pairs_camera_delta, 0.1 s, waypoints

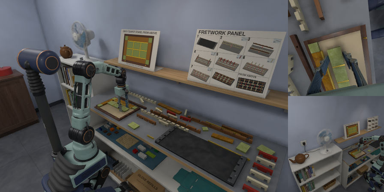R -158 90 1376, 4 90 44, -68 35 -65, 56. Base. Camera 694, -4 -90 -43

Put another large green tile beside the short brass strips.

position x=-1 y=-13 z=-6 rotation rx=+0.0 ry=+0.7 rz=+0.3 grip=+1 | base forward=+0 left=+0 turn_left=+0.0
